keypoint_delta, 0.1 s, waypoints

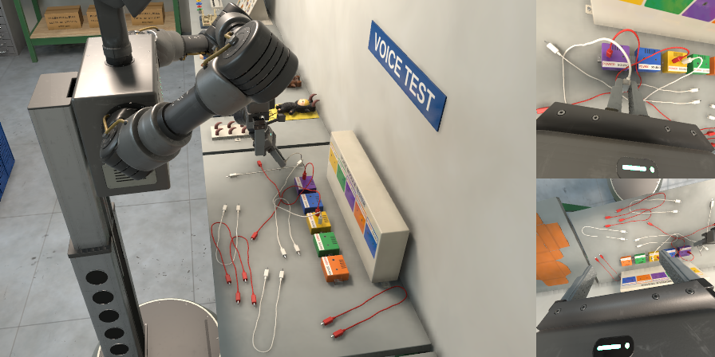R -29 613 973, 0 100 0, -20 0 98, 110. L 52 954 1353, 56 82 -12, -4 -12 -99, 12. Base. Camera 1086, 0 60 80, 100 0 0

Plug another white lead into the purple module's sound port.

R499501500499499501499499501 L523542495549459515551453492 B501500500
